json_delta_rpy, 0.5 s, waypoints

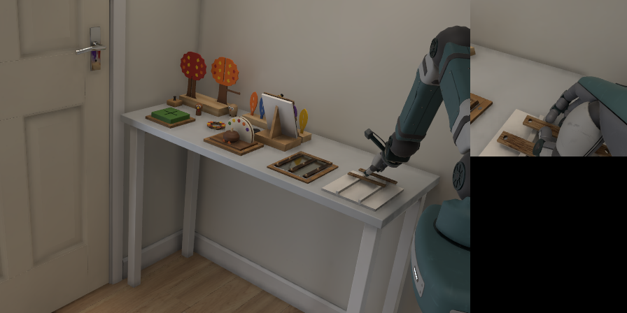R 229 -659 27, 49 -22 -84, -41 -91 0, 2, tips 18 34 106, 18 58 108, 7 44 68. Base. Camera 295 922 681, 20 -90 -39, -96 -25 9

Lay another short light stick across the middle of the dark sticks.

{"arm": {"position": {"x": 0.7, "y": -40.9, "z": 23.9}, "rotation": {"roll": 5.3, "pitch": -0.6, "yaw": -2.6}, "grip": 0.00, "thumb": {"thumb_x": 0.5, "thumb_y": 2.7, "thumb_z": -2.0}, "index": {"index_x": 0.5, "index_y": -3.1, "index_z": -1.4}, "middle": {"middle_x": 0.0, "middle_y": 0.0, "middle_z": -0.1}}}
